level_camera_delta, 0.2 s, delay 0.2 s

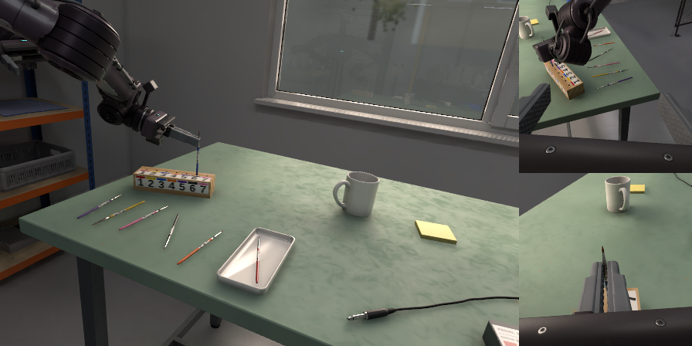R -144 243 873, 95 31 -1, 0 -1 -100, 4. L -563 105 962, 73 33 -60, -66 13 -74, 110. Camera 380, 3 34 94, 100 -9 0

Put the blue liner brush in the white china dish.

R500457501500500500496 L500500500
